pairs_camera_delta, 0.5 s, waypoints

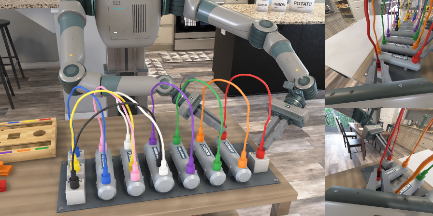R 216 72 1199, 80 60 -8, -39 41 -83, 13. L 335 120 1105, -63 74 -22, -65 -35 68, 13. Base. Camera 692, 2 -90 -44

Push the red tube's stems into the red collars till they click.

R: position x=-5 y=-5 z=+0 grip=+11 | L: position x=+3 y=-6 z=+1 rotation rx=+0.0 ry=+0.0 rz=+0.1 grip=+11 | base forward=+0 left=+0 turn_left=+0.0
